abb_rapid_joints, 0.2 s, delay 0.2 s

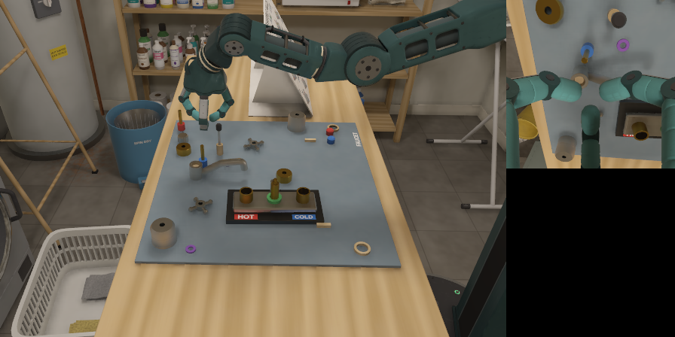R joints -18 63 47 -24 -72 -147, 715 152 138, 7 -2 -100, -96 27 -7, 20, tips 0 -18 136, 16 9 137, -16 9 137. Torso joints 699. Base. Camera 390 1001 680, 19 -78 -60, -97 -25 1
MoveAbsJ [-17.7,62.8,46.7,-23.9,-71.9,-147.1], vmax, fine, tool0;
g_MoveTo 19.7;
Set_thumb [0.0,-18.2,136.5];
Set_index [15.6,9.0,136.7];
Set_middle [-15.7,9.1,136.5];
Set_torso [699.2];
Set_base [0.0,0.0,0.0];

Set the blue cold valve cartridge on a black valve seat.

MoveAbsJ [-16.8,65.9,37.1,-24.5,-65.1,-144.9], vmax, fine, tool0;
g_MoveTo 19.9;
Set_thumb [0.0,-17.9,136.4];
Set_index [15.9,9.2,136.9];
Set_middle [-15.7,9.3,136.8];
